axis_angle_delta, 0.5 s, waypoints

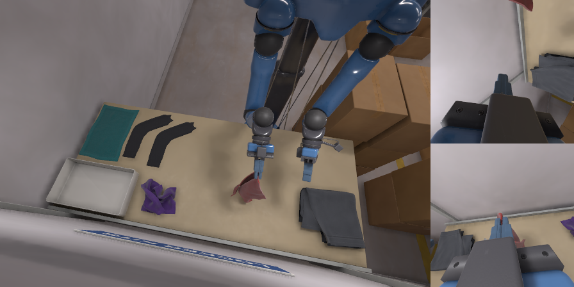R 586 -245 420, 86 -3 -51, -6 -100 -4, 4. L 588 -55 417, 81 0 -59, -51 50 -70, 0. Base. Camera 809 -403 1186, -42 -1 -91, -4 100 0

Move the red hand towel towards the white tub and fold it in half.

right position: 0.0 0.0 0.0; rotation: 0.31 -0.26 -0.92 0.1; gripper: 0.0
left position: 0.0 0.0 0.0
base: -0.6 -0.9 -0.2
